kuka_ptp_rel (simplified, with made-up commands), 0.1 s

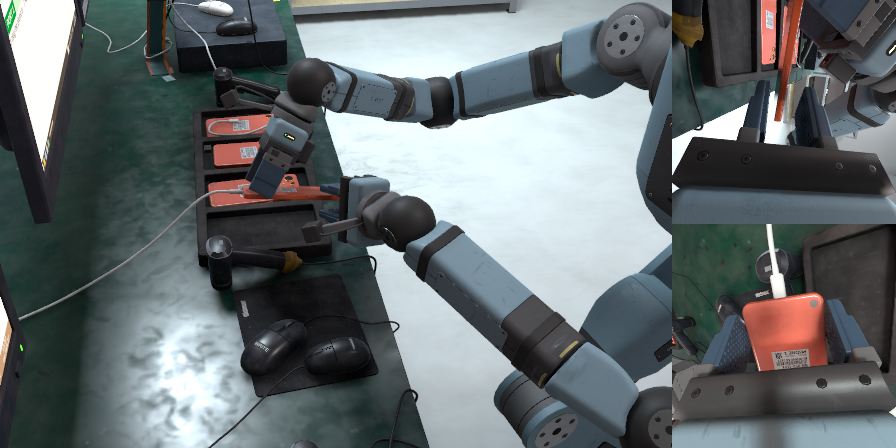R joints 29 51 -13 107 -124 79 47, 636 -446 146, 61 19 -77, -26 -87 -42, 75. L joints 61 -11 -71 73 -116 33 64, 559 -347 149, 16 -93 -34, -22 -37 90, 28. Torso joints 188. Camera 1002 505 858, -37 -70 -62, -89 46 1

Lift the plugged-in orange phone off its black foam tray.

R: PTP_REL {A1 -0.01, A2 -0.02, A3 0.06, A4 -0.11, A5 0.17, A6 0.01, A7 -0.03}
R: GRIP(65.4)
L: PTP_REL {A1 -0.02, A2 -0.12, A3 -0.03, A4 -0.17, A5 0.01, A6 -0.06, A7 -0.07}
